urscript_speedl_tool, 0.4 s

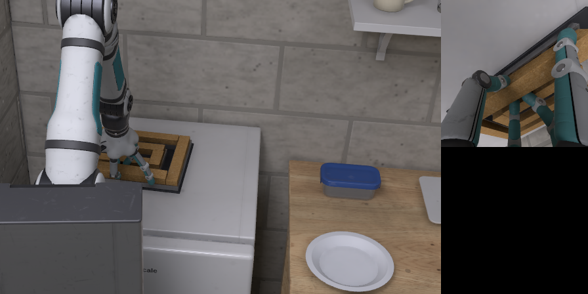R -211 1115 1574, -1 96 29, 14 -28 95, 27, tips 0 -24 147, 95 -31 143, 12 16 145, -12 16 146, -89 -29 145. Base. Camera 2016, 3 55 83, 100 -5 0

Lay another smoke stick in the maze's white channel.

speedl(in_tool([-0.001, 0.011, 0.028, 0.53, -0.04, -0.01]), a=5)
rq_move(235)
set_thumb([0.000, 0.000, 0.000])
set_index([0.000, 0.000, 0.000])
set_middle([0.004, -0.001, 0.002])
set_ring([-0.004, -0.002, 0.000])
set_little([0.000, 0.000, 0.000])
set_base([0.000, 0.000, 0.000])
